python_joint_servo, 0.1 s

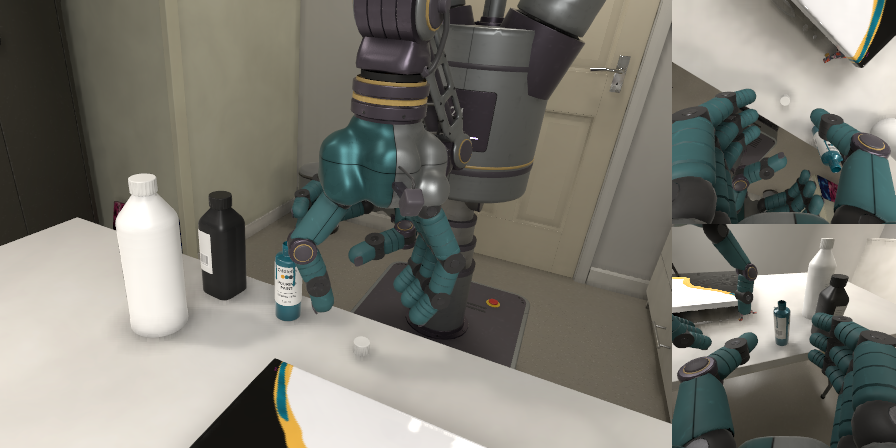R joints -9 89 2 114 29 -104 79, 691 -61 859, 93 -26 -25, -26 -96 2, 92, tips 0 -61 232, 37 58 235, 0 58 235, -37 59 235. L joints -21 73 -26 71 8 42 132, 809 53 860, 1 0 -100, 59 -80 0, 92, tips 0 62 232, 37 -58 235, 0 -58 235, -37 -58 235. Torso joints 214. Camera 1301 235 1199, -82 -39 -42, -46 89 6
right.servo_j([-0.157, 1.559, 0.041, 1.997, 0.513, -1.808, 1.377])
right.gripper.move(0.092)
right.move_thumb(0.000, -0.061, 0.232)
right.move_index(0.037, 0.058, 0.235)
right.move_middle(0.000, 0.058, 0.235)
right.move_ring(-0.037, 0.059, 0.235)
left.servo_j([-0.371, 1.266, -0.461, 1.248, 0.142, 0.730, 2.305])
left.gripper.move(0.092)
left.move_thumb(0.000, 0.062, 0.232)
left.move_index(0.037, -0.058, 0.235)
left.move_middle(0.000, -0.058, 0.235)
left.move_ring(-0.037, -0.058, 0.235)
torso.move(0.214)

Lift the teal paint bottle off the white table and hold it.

right.servo_j([-0.155, 1.571, 0.030, 1.974, 0.494, -1.800, 1.382])
right.move_index(0.037, 0.059, 0.235)
right.move_middle(0.000, 0.059, 0.235)
left.servo_j([-0.368, 1.270, -0.461, 1.246, 0.143, 0.726, 2.305])
left.move_thumb(0.000, 0.061, 0.232)
left.move_index(0.037, -0.059, 0.235)
left.move_middle(0.000, -0.059, 0.235)
left.move_ring(-0.037, -0.059, 0.235)
